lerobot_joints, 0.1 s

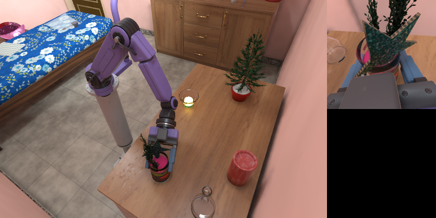R joints 35 -38 37 120 -97 62 155, 501 -252 65, 31 -87 -39, -94 -34 0, 64. Camera 698 -471 654, -39 55 -74, 85 52 -7
{"j1.pos": 35.4, "j2.pos": -37.6, "j3.pos": 36.9, "j4.pos": 120.2, "j5.pos": -96.7, "j6.pos": 62.1, "j7.pos": 154.9, "grip.pos": 68}

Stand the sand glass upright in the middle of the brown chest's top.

{"j1.pos": 35.3, "j2.pos": -37.5, "j3.pos": 35.4, "j4.pos": 120.5, "j5.pos": -96.2, "j6.pos": 61.7, "j7.pos": 153.9, "grip.pos": 57}
